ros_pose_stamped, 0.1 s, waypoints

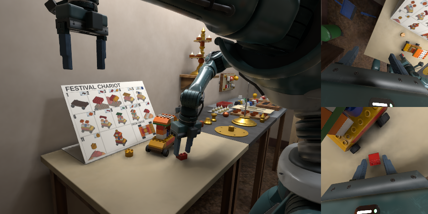R 347 -3 31, 15 -5 -99, -30 -95 0, 45. L 423 332 344, 1 0 -100, 19 -98 0, 88. Base. Camera -24 586 346, 62 -76 -21, -77 -64 3
right_pose: {position: {x: 0.3469, y: -0.0027, z: 0.0309}, orientation: {x: 0.985, y: -0.153, z: 0.079, w: 0.012}}
right_gripper: {position: 0.0453}
left_pose: {position: {x: 0.4233, y: 0.3322, z: 0.3442}, orientation: {x: -0.995, y: -0.097, z: -0.004, w: 0.000}}
left_gripper: {position: 0.0884}
base: {forward: 0.0000, left: 0.0000, turn_left: 0.000}

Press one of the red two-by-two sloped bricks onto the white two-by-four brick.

right_pose: {position: {x: 0.3469, y: -0.0028, z: 0.0208}, orientation: {x: 0.986, y: -0.147, z: 0.080, w: 0.012}}
left_pose: {position: {x: 0.4231, y: 0.3321, z: 0.3442}, orientation: {x: -0.996, y: -0.095, z: -0.004, w: -0.001}}
base: {forward: 0.0002, left: -0.0001, turn_left: 0.000}
